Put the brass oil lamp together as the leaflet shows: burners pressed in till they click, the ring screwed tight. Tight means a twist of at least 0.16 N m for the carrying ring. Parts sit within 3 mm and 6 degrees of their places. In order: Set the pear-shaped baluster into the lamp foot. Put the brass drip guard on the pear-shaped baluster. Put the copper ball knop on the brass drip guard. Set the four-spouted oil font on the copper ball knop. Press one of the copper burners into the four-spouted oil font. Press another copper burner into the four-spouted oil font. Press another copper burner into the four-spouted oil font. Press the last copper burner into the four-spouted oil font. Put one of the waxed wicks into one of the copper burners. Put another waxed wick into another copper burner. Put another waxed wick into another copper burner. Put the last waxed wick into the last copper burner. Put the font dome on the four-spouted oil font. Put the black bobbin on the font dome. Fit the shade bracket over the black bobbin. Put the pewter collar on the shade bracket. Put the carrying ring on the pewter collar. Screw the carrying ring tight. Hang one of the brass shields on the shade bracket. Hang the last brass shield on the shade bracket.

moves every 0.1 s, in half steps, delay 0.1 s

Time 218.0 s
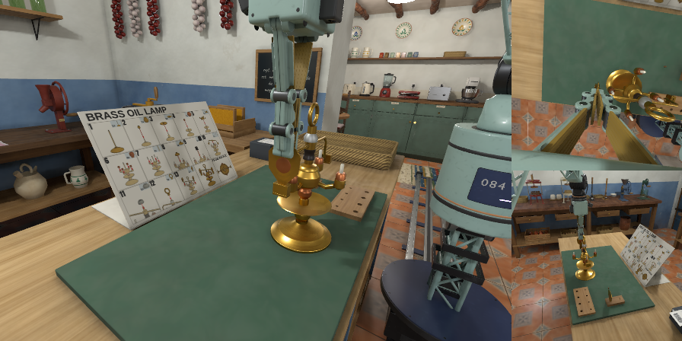C520 R511524351500600500554500584007e603383400

hold
hold
hold
R498488500
R495476503
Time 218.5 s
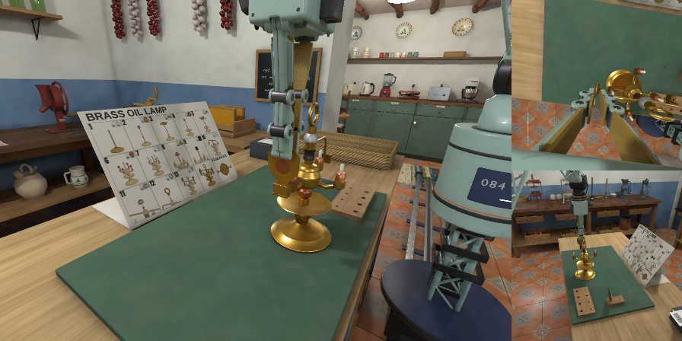C520 R511524351500600500554500584012e603383400

R478462515
R457458530500498500500
R452470556500490498500
R463488578500480500500
R491508592500468500500
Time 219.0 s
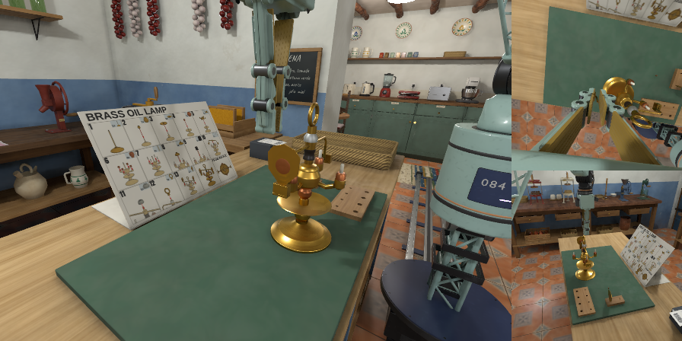C520 R503516359500600500550500587012e601382404

R523518594500460500500
R542524591502456502500
R550524590502456502500
R554526588502456500500
R554528588502454498503
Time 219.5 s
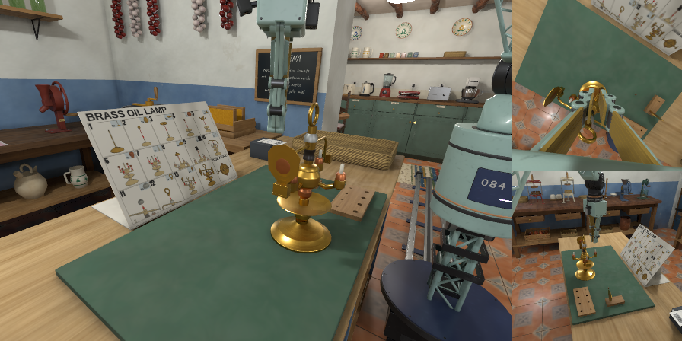C520 R511521383499600499514501599012e604374418

R553526586502454498500
R553528586504456499500
R555528586505456497500
R555528584503456496500
R553528586502456498500
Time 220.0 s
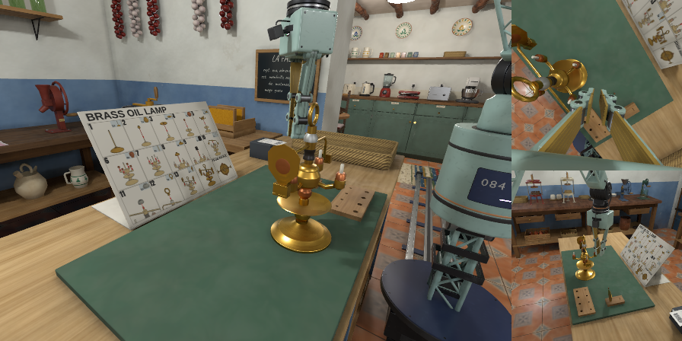C520 R525529406499600499472501596015e610366429

R555528586502456498500
R555528586504456499500
R553526586504456499503
R555528584503456496500
R553532584503456496500
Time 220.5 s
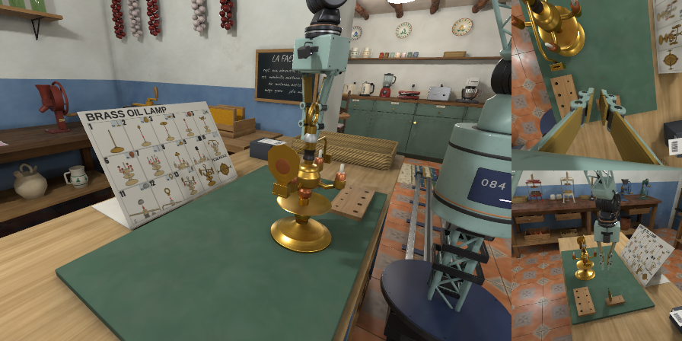C520 R540536429499600499436500577015e614361441

R551538582504458499500
R545544571504464499500
R526550544502478498500
R510550517502490498500
R502538502
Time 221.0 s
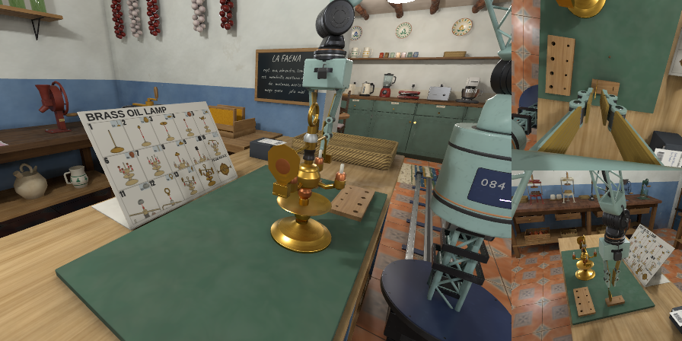C520 R550548446499600498416500554018e612361451

R500524500
hold
hold
hold
R500512500
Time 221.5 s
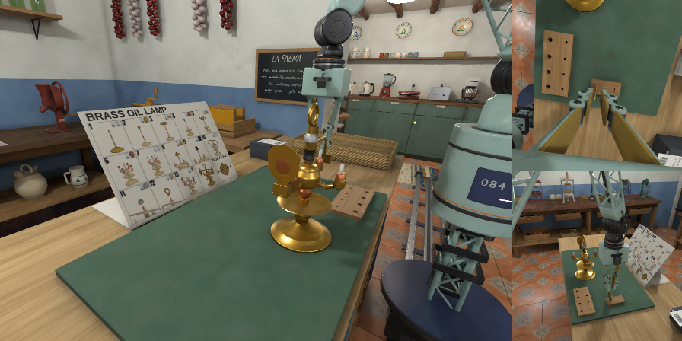C520 R550552446500600500416500554018e607365451

R500526500500502500500
R500536498
R502536500
R500534500
R500528500
